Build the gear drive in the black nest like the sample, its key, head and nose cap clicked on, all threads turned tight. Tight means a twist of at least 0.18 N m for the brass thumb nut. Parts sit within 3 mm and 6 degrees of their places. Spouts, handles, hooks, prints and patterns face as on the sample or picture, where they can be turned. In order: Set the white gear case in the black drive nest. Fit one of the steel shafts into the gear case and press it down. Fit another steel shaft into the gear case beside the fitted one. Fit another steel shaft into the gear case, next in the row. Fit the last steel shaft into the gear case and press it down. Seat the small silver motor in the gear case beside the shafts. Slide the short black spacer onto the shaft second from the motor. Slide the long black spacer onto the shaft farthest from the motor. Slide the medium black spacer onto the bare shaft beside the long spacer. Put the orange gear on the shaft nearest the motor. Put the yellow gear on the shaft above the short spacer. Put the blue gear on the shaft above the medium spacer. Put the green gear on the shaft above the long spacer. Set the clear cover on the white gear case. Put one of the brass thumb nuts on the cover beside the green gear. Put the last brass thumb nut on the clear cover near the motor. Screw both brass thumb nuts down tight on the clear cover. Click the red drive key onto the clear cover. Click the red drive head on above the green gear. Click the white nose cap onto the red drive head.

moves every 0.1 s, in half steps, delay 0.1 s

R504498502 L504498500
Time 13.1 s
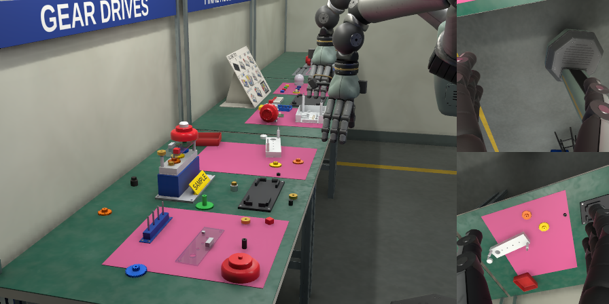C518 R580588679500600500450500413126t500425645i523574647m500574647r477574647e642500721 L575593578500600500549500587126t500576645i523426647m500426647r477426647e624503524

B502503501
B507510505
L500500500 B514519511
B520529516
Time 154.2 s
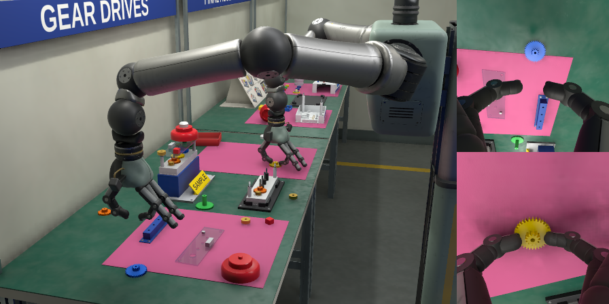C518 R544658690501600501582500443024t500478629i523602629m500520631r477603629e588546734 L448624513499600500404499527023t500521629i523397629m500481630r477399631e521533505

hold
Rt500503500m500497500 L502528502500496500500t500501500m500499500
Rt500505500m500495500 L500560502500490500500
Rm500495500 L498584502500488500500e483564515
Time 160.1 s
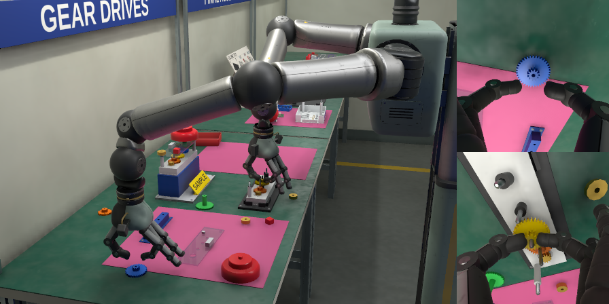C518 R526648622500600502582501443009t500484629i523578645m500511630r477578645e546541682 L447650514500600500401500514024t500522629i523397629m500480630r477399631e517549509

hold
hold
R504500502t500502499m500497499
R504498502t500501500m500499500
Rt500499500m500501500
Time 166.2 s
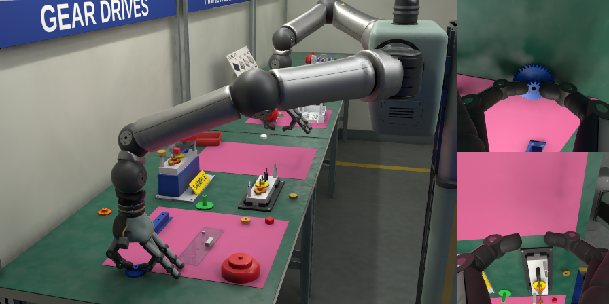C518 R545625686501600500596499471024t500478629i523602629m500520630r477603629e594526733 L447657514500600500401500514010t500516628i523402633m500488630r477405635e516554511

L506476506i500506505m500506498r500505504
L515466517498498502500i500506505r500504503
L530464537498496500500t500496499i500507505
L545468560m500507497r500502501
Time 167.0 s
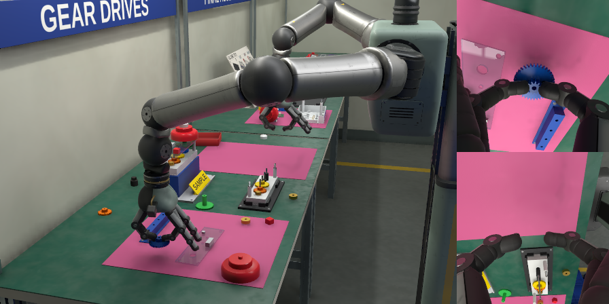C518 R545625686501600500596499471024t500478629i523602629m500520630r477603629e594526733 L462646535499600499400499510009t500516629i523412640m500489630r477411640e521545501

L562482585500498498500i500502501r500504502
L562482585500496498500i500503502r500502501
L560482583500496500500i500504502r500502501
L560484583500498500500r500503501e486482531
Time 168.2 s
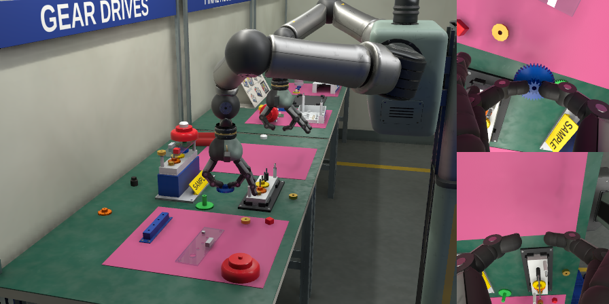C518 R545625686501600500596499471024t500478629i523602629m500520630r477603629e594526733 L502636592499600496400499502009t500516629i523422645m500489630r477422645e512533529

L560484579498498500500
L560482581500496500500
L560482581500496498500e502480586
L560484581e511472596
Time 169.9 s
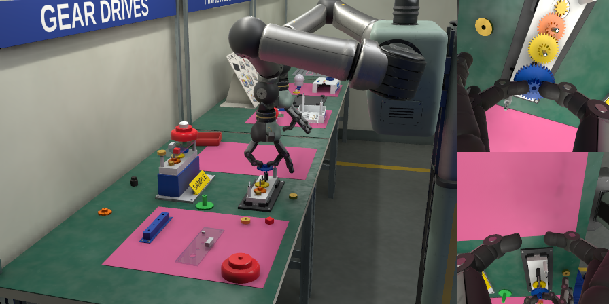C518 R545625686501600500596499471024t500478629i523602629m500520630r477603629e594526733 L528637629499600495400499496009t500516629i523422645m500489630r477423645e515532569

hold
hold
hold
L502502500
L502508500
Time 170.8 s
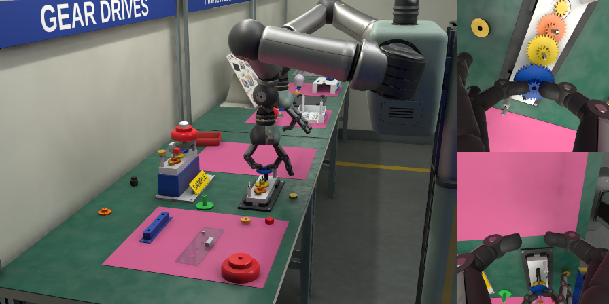C518 R545625686501600500596499471024t500478629i523602629m500520630r477603629e594526733 L528640629499600494400499496009t500516629i523422645m500489630r477423645e515534569

hold
hold
hold
L502508498
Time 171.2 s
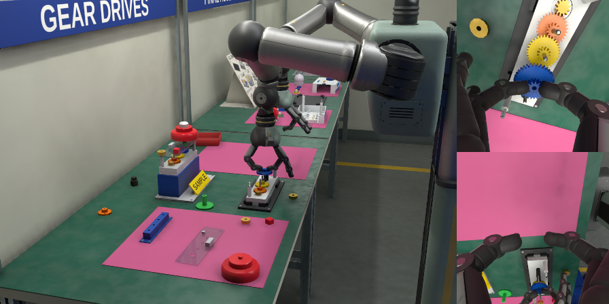C518 R545625686501600500596499471024t500478629i523602629m500520630r477603629e594526733 L528641629499600495400499496009t500516629i523422645m500489630r477423645e515535569

L502520500
L502524500
L500522500
L500512498
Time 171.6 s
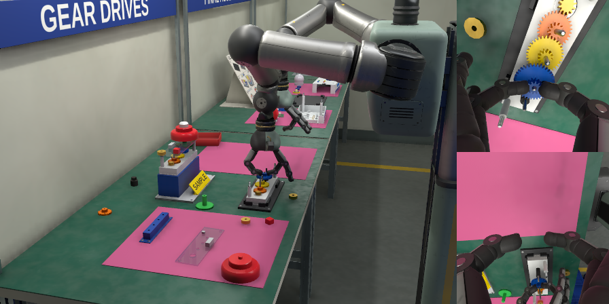C518 R545625686501600500596499471024t500478629i523602629m500520630r477603629e594526733 L528645629499600494400499496009t500516629i523422645m500489630r477423645e515538571

L502502498
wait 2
Lt500498499m500504498
Lt500500499m500501500
L502496498t500501500m500499500
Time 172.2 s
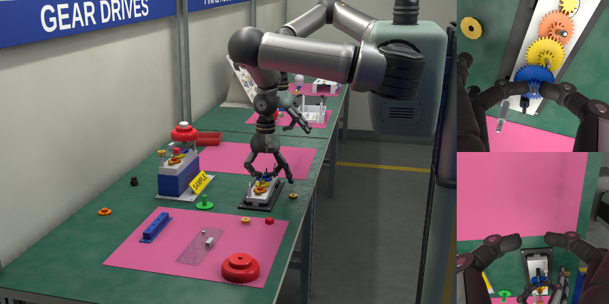C518 R545625686501600500596499471024t500478629i523602629m500520630r477603629e594526733 L528646629499600495400499496009t500516629i523422645m500489630r477423645e515538571

Lt500501500
L500496498t500501500m500499500
L500494498t500501500m500499500
Lt500505500i500498499m500494500r500498499
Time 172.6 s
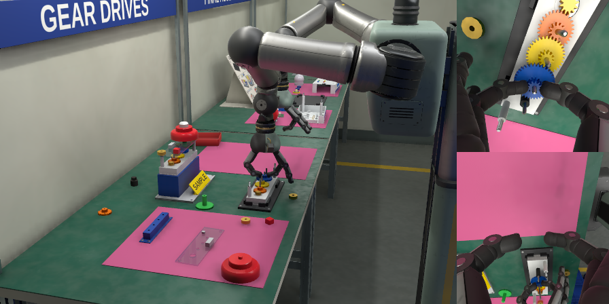C518 R545625686501600500596499471024t500478629i523602629m500520630r477603629e594526733 L528645629499600495400499496013t500517629i523422645m500487631r477423645e515538571

Lt500506500i500488494m500492499r500487493
L502498498t500504500i500483491m500494499r500486492
Li500484490m500497500r500486492
L502496498i500487491r500487491
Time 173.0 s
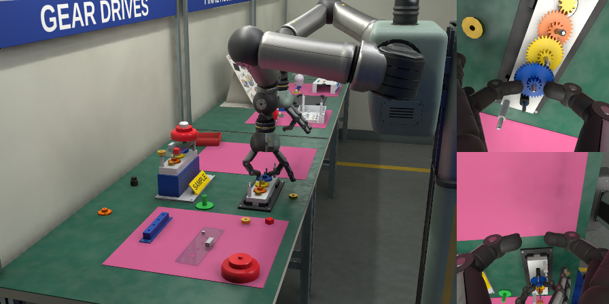C518 R545625686501600500596499471024t500478629i523602629m500520630r477603629e594526733 L528645629499600495400499496024t500522629i523410639m500480630r477412639e515538571

L502488498i500491493r500489492
L498474496500498500500i500493495r500492493
L483454487502486502500
L465442476502476502500e496464460
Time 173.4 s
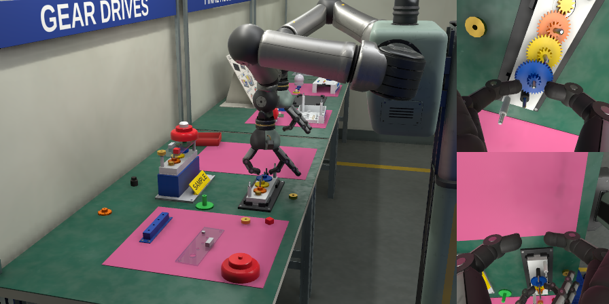C518 R545625686501600500596499471024t500478629i523602629m500520630r477603629e594526733 L527641629499600495400499494025t500522628i523399630m500480630r477400631e514535568

L438456463502470502500i500498498r500498499e493472448
L420480454502470500500e491488444
L411500448502470500500e489506442
L409508448502470502500e489516448
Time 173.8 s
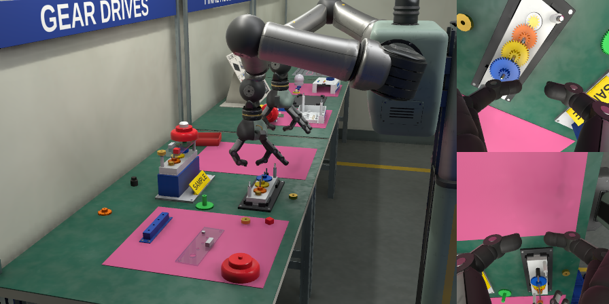C518 R545625686501600500596499471024t500478629i523602629m500520630r477603629e594526733 L512633621499600496404498472025t500522629i523399631m500480630r477397629e512531555

L411516446502470502500e492518454
L415520450502470502500e494516462
L420526452502470502500
L428532458502470502500
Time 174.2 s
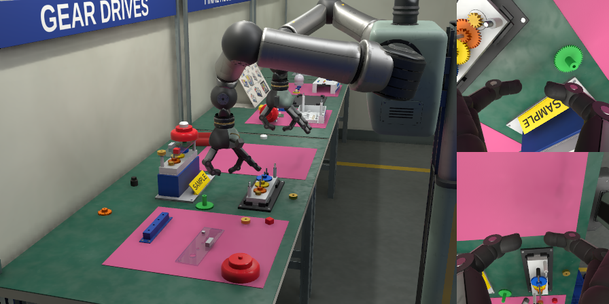C518 R545625686501600500596499471024t500478629i523602629m500520630r477603629e594526733 L493638610499600498413498451025t500522629i523399631m500480630r477397629e511535547

L448540469502470502500
L469542480504472502500
L488526491502482500500
hold
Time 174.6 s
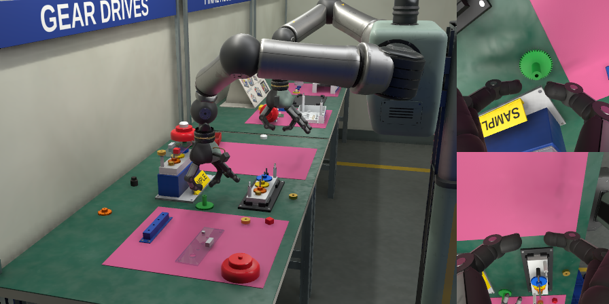C518 R545625686501600500596499471024t500478629i523602629m500520630r477603629e594526733 L482646604500600500425500433025t500522629i523399631m500480630r477397629e510542544

L502498500500500502500
hold
hold
L502516498
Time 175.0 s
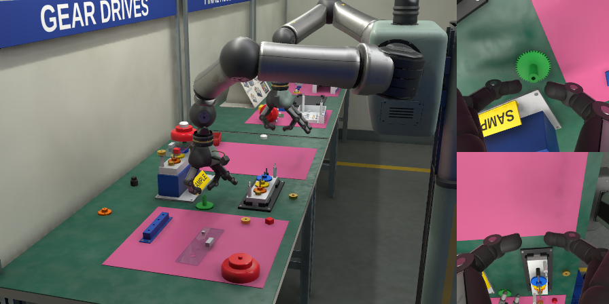C518 R545625686501600500596499471024t500478629i523602629m500520630r477603629e594526733 L482647604499600499426499433025t500522629i523399631m500480630r477397629e510542544

L502532498
L502536498
L502530500
L502516500502500500500
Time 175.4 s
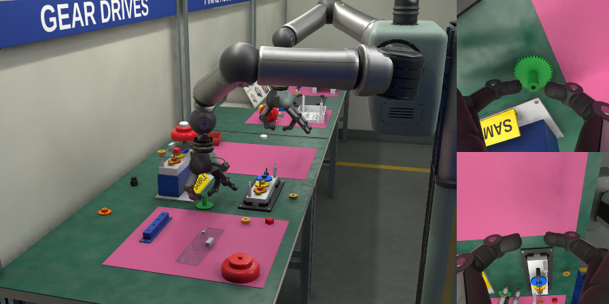C518 R545625686501600500596499471024t500478629i523602629m500520630r477603629e594526733 L482653604499600499426499433025t500522629i523399631m500480630r477397629e509546545

hold
hold
L502498498
Lt500498500i500498498m500502500
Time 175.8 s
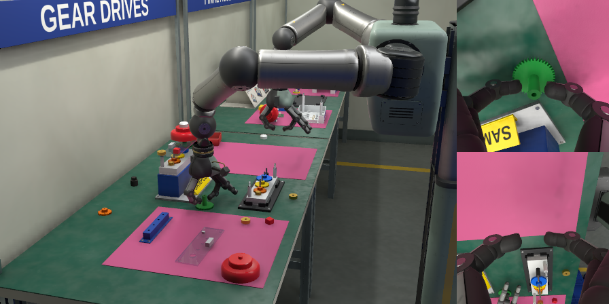C518 R545625686501600500596499471024t500478629i523602629m500520630r477603629e594526733 L482655604499600500426500433024t500522629i523399631m500480630r477397629e509547545

Lt500495500m500505500
hold
Lt500496500m500505500
Lt500497500m500505500
Lt500497500m500505500
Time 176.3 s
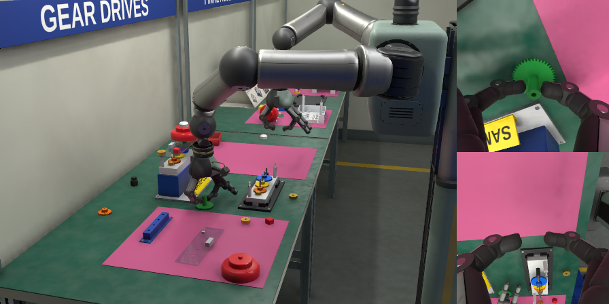C518 R545625686501600500596499471024t500478629i523602629m500520630r477603629e594526733 L482655604500600500426500433014t500518629i523400631m500486631r477397629e509547545

Lt500497500m500505500
Lt500501500m500501500
Lt500499499i500499499m500503498r500501501
Lt500497498i500502502m500506496r500505504
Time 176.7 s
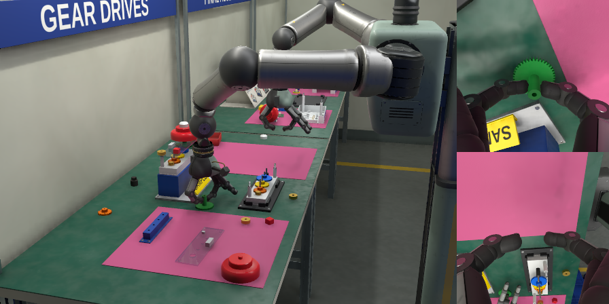C518 R545625686501600500596499471024t500478629i523602629m500520630r477603629e594526733 L482655604500600500426500433011t500517629i523400631m500488631r477397629e509547545

Li500506505m500505497r500506505
L502492498t500496498i500507506m500506497r500506505
L502482498500502500500i500507505m500505498r500506505
L508466502500512500500i500506504r500506505
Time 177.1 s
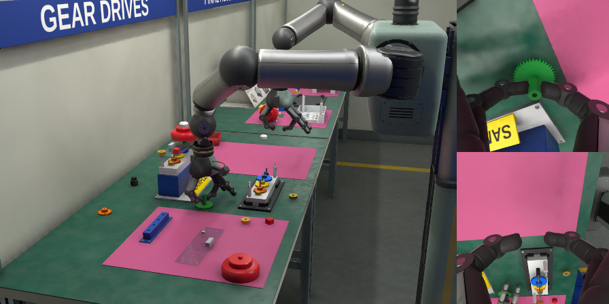C518 R545625686501600500596499471024t500478629i523602629m500520630r477603629e594526733 L482653604500600500426500433009t500516628i523407637m500489630r477404635e509546545

L518452509500522500500i500505503r500507505
L537444524500526500500i500506504m500506498e505456514
L558444537500526500500e505460522
L572450548500526500500i500505503m500506497r500503502e505468528
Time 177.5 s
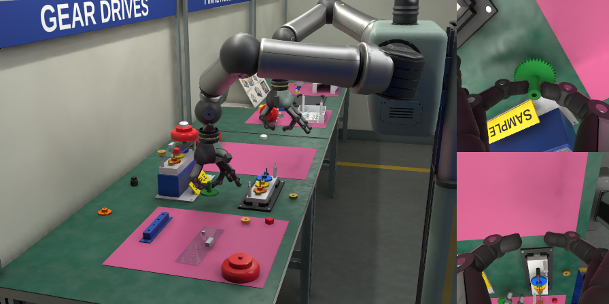C518 R545625686501600500596499471024t500478629i523602629m500520630r477603629e594526733 L490642610499600500415500448009t500516628i523413641m500490631r477411640e510537546

L581462552500526500500t500496499i500502501r500504502
L585470556500526500500
L583476556500524500500i500501500
L585478556500526498500i500502501r500504502
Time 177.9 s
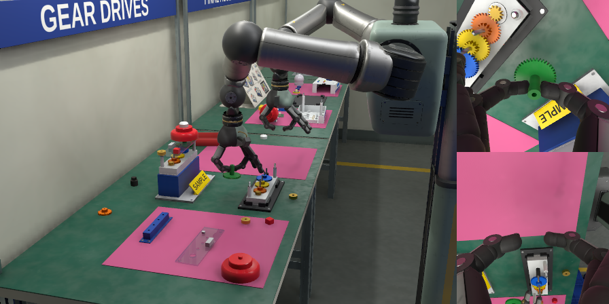C518 R545625686501600500596499471024t500478629i523602629m500520630r477603629e594526733 L508635622499600500406499466008t500516629i523416643m500490631r477415642e512533555

L585480554500526498500
L583484554500526500500t500496498i500503501r500504502e515486561
L574490548500526500500
L556504535500526500500r500503501
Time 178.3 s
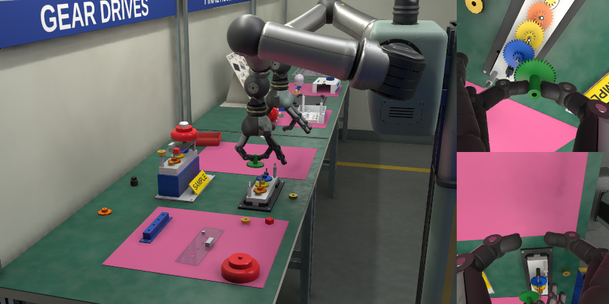C518 R545625686501600500596499471024t500478629i523602629m500520630r477603629e594526733 L525632634499600500401499485008t500516629i523419644m500490631r477419644e515530568

L537518520502524498500i500503501
L518516509502514498500r500503501
hold
hold
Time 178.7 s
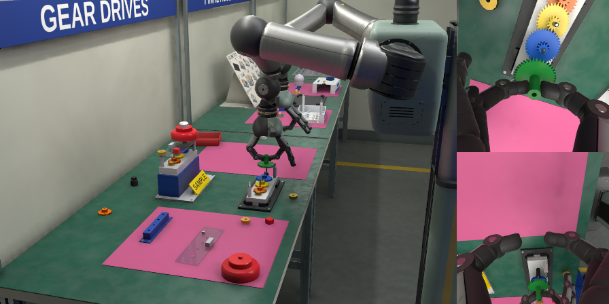C518 R545625686501600500596499471024t500478629i523602629m500520630r477603629e594526733 L530635637500600500400500496008t500516629i523422645m500490631r477422645e516532572

hold
L502502498500500496500
L502506498500500494500
L502510498500500496500
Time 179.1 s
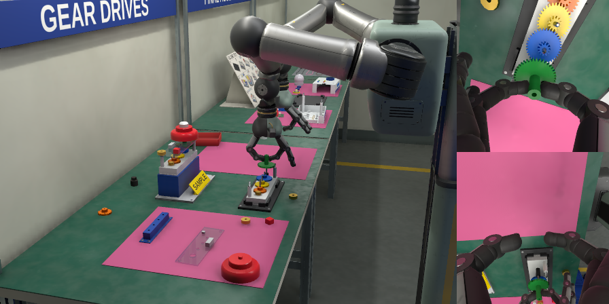C518 R545625686501600500596499471024t500478629i523602629m500520630r477603629e594526733 L530636637502600500400502496008t500516629i523422645m500490631r477422645e516533572

L502510498
L502508498
L502506498500500500500
hold
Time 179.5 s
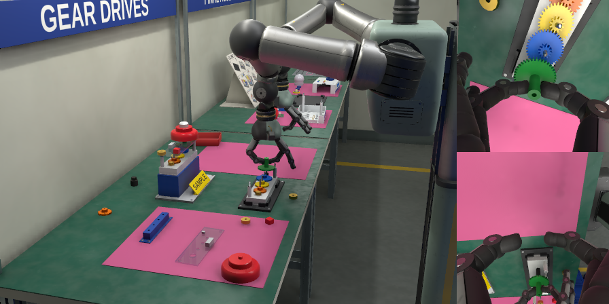C518 R545625686501600500596499471024t500478629i523602629m500520630r477603629e594526733 L530638637503600500400503496008t500516629i523422645m500490631r477422645e516534572

hold
hold
L500504498
L502512500
L502516500
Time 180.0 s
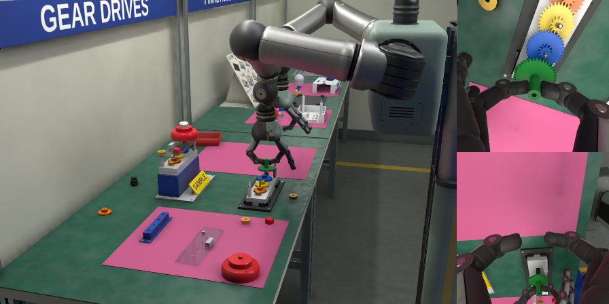C518 R545625686501600500596499471024t500478629i523602629m500520630r477603629e594526733 L530639637503600500400503496008t500516629i523422645m500490631r477422645e516536572

L502514500
hold
hold
hold
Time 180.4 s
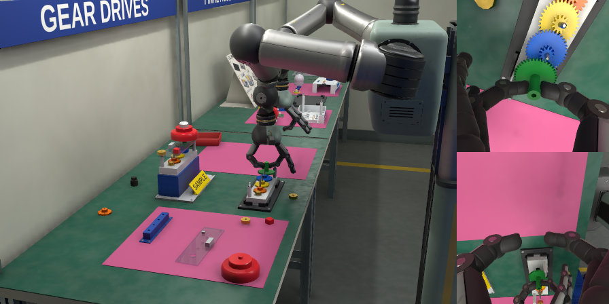C518 R545625686501600500596499471024t500478629i523602629m500520630r477603629e594526733 L531641638503600500400503496008t500515628i523422645m500489630r477422645e516537573

Lt500498499m500505498
Lt500499500m500502500
L500496498t500501500m500499500
hold
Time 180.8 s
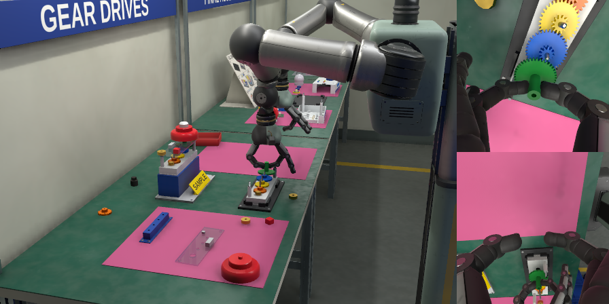C518 R545625686501600500596499471024t500478629i523602629m500520630r477603629e594526733 L531641638503600500400503496009t500516629i523422645m500489631r477422645e516537573

L502496498m500499499
L502494498t500501499
Lt500503499m500497499
Lt500508500i500492496m500491500r500492496
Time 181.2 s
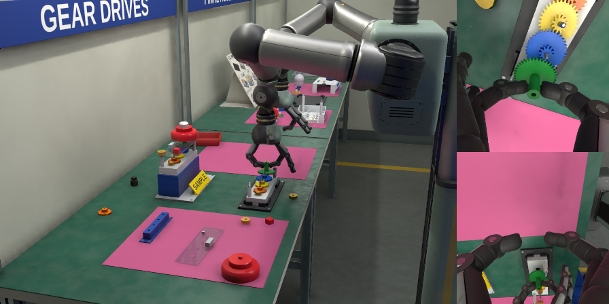C518 R545625686501600500596499471024t500478629i523602629m500520630r477603629e594526733 L530640638503600500400503496012t500517628i523422645m500487631r477422645e516536573

Lt500507500i500486492m500492500r500484491
Lt500504501i500486492r500483490
L502496496t500499501i500487491m500499500r500485490
L502488496i500490493r500490492
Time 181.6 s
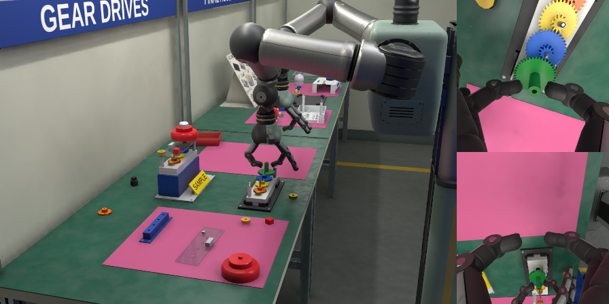C518 R545625686501600500596499471024t500478629i523602629m500520630r477603629e594526733 L530640638503600500400503496026t500523628i523409638m500480630r477407637e516536573

L500476496500498500500i500492494r500493494
L497464488500484500500
L493460478498470502500i500496497r500497498
L486470467498466502500i500497497
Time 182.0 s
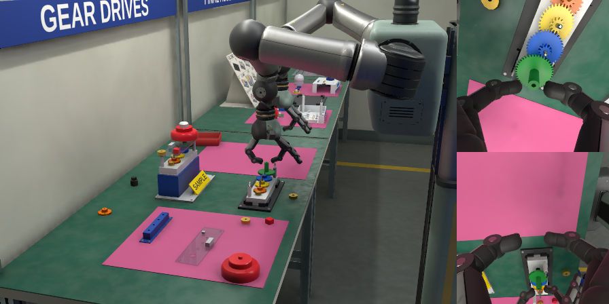C518 R545625686501600500596499471024t500478629i523602629m500520630r477603629e594526733 L530635636503600500401503488023t500521629i523400631m500480630r477399630e515533569

L484478457500464500500e492490458
L482486451500464500500
L480492451498464500500i500499500
L482498453498464500500i500500501e496490462
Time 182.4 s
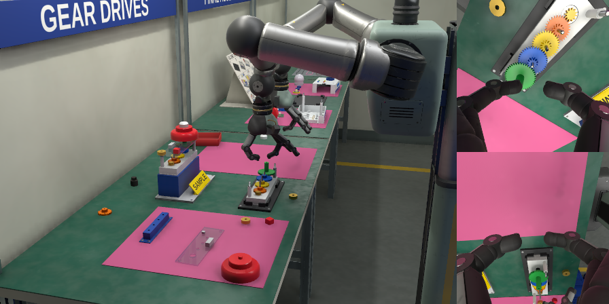C518 R545625686501600500596499471024t500478629i523602629m500520630r477603629e594526733 L526630627502600500408502461023t500521629i523398629m500480630r477397629e513531559

L482500453498464500500i500500501e498480458
L482500451500464500500e498490456
L480502451500466500500
L480502451498464500500i500499499
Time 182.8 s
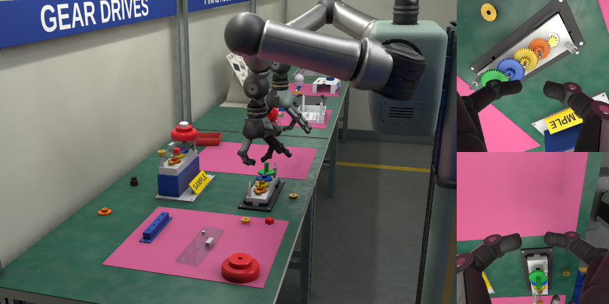C518 R545625686501600500596499471024t500478629i523602629m500520630r477603629e594526733 L521631617502600500422502438023t500521629i523398630m500480630r477397629e512529549

L482502451498464502500
L482502451498464502500
L480502451498464500500
L482502453500466500500
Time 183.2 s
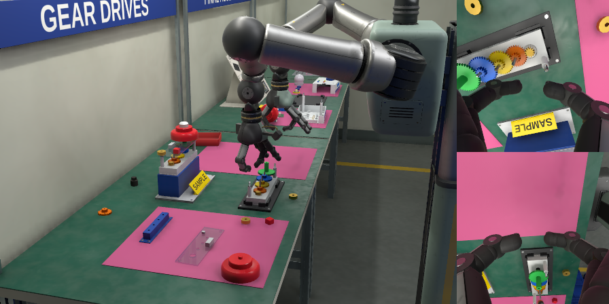C518 R545625686501600500596499471024t500478629i523602629m500520630r477603629e594526733 L516631607502600499442501418023t500521629i523399630m500480630r477397629e512531538

L482504453500466502500
L480504451498464502500e506500458
L482502451498464500500
L482500453500466500500
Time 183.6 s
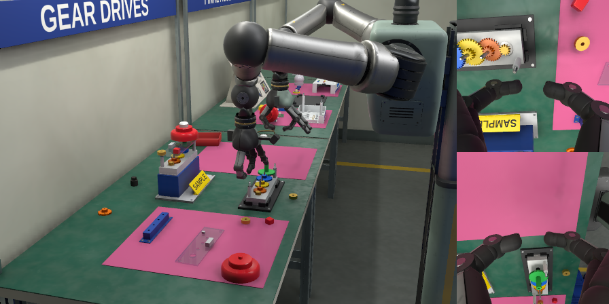C518 R545625686501600500596499471024t500478629i523602629m500520630r477603629e594527733 L511633596501600499466500406023t500521629i523399630m500480630r477397629e513532528

L482502453500464500500
L480502453500464500500
L480502453498464502500
L482502453498464502500
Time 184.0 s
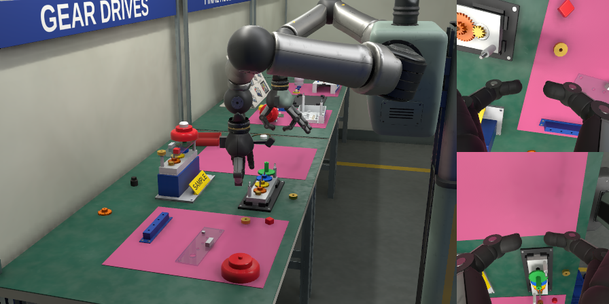C518 R545625686501600500596499471024t500478629i523602629m500520630r477603629e594527733 L507633586502600500494500400023t500521629i523399630m500480630r477397629e515534518

L482502453500466500500
L480502453500466500500
L482502453500464502500e514502465
L482502453498464502500
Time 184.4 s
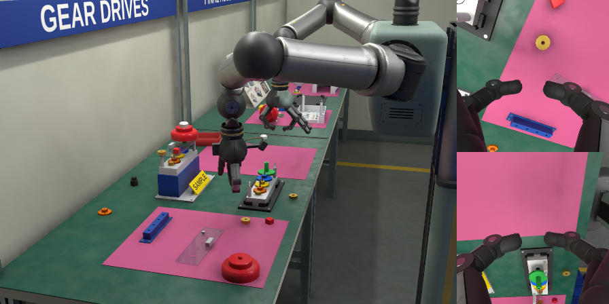C518 R545625686501600500596499471024t500478629i523602629m500520630r477603629e594526733 L502634575501600500521499402023t500521629i523399630m500480630r477397629e518536509

L480502453498464500500
L482504453500464500500
L480506453500464502500
L482506453500466502500
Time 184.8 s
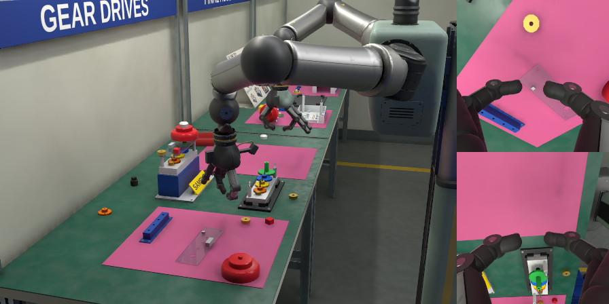C518 R545625686501600500596499471024t500478629i523602629m500520630r477603629e594526733 L498635565501600500547499412023t500521629i523399630m500480630r477397629e522537501

L482506453500464500500
L482510455500464500500
L482512457500464500500
L482516457498464502500e511506481
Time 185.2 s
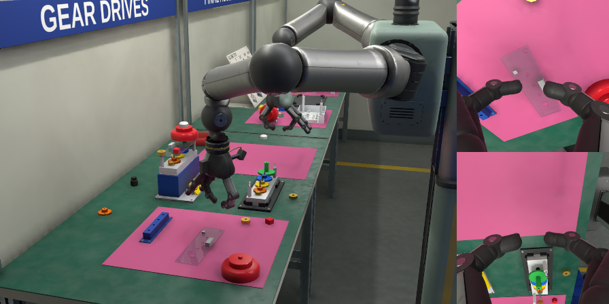C518 R545625686501600500596499471024t500478629i523602629m500520630r477603629e594526733 L493637555501600500569499428023t500521629i523399630m500480630r477397629e526540494

L482518459498466502500
L484524461500466500500
L488532465500464500500
L491538474500464502500
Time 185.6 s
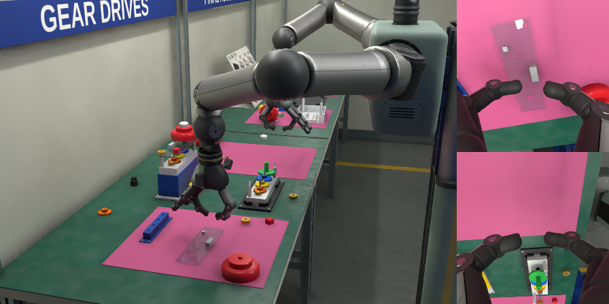C518 R545625686501600500596499471024t500478629i523602629m500520630r477603629e594526733 L489642546501600500586499449023t500521629i523399630m500480630r477397629e528543491

L493538484500466502500
L500524492500478500500
hold
hold
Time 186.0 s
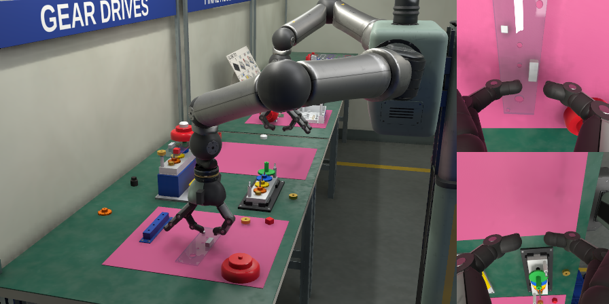C518 R545625686501600500596499471024t500478629i523602629m500520630r477603629e594526733 L487649543501600500595499468023t500521629i523399630m500480630r477397629e528546490

L502498500
L502500500
L502514500
L502528502500502502500
L502532502
